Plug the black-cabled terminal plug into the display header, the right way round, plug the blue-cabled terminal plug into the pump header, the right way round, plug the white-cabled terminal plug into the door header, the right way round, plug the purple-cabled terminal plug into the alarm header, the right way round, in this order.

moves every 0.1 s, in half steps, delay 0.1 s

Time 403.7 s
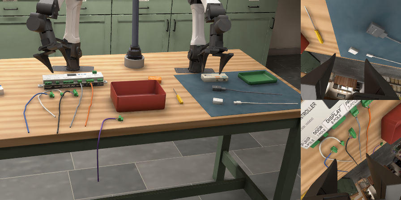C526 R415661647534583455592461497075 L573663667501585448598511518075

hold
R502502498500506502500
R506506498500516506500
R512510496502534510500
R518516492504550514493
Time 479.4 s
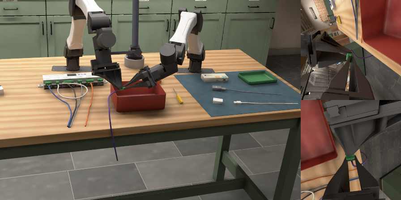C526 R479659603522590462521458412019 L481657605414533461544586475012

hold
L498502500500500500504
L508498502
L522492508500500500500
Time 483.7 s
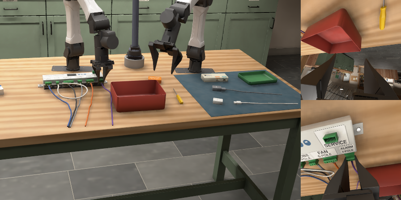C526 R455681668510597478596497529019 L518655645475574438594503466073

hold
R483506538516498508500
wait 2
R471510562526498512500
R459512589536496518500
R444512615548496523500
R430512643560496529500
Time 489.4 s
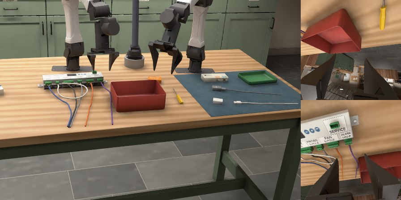C526 R456664666510595471596498528067 L518655645475574438594503466073

R498438500494500498500
R500456500494500498500
R500476502
hold
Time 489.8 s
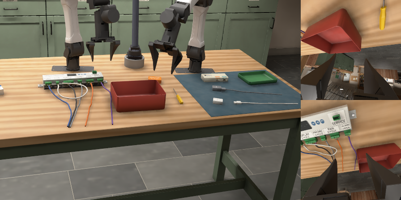C526 R455655666511594468596498528075 L518655645475574438594503466073

R498494500
hold
R500494500
hold
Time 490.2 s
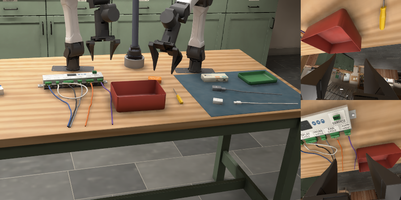C526 R455655666511594468596498528075 L518655645475574438594503466073

hold
hold
hold
hold
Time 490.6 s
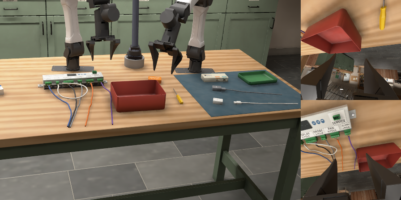C526 R455655666511594468596498528075 L518655645475574438594503466073

done
